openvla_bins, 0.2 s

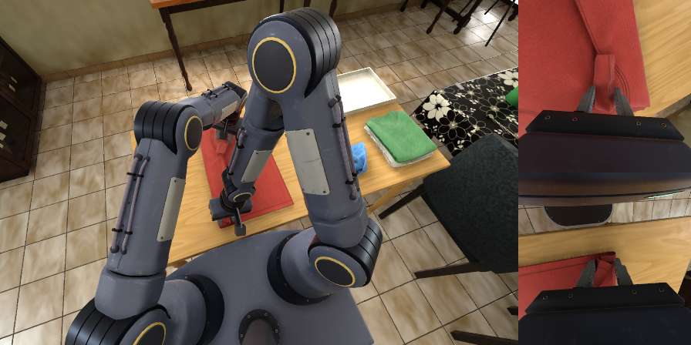R -102 144 714, -24 53 81, -91 16 -38, 35. L -132 -128 866, -25 41 88, -94 -31 -12, 35. Base. Camera 726, 0 -48 -88

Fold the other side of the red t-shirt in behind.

130 128 129 134 142 121 90 129 128 129 124 143 120 91 128 128 128
